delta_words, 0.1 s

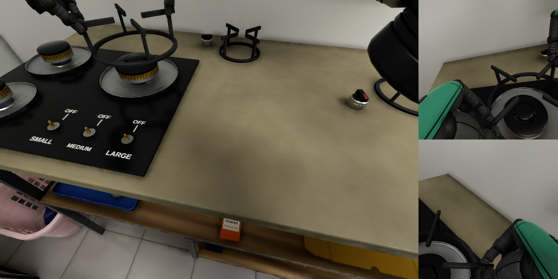R -89 133 487, -33 94 -6, -16 1 99, 0, tips 15 36 124, 17 51 125, 6 45 62, -10 43 56, -22 42 51. L -247 135 392, 34 94 5, 15 0 -99, 0, tips 16 -37 124, 17 -53 125, 7 -45 63, -10 -43 56, -22 -41 51. Base. Camera 285, 1 77 64, 100 -1 0

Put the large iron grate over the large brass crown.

R left 8 up 1 away 4 tipaway 0t508529487i506475487m500499501r500500500l500500500 L left 9 up 1 away 1 tipaway 0t499476489i505525487m500500500r500500499l500500500 B500500500
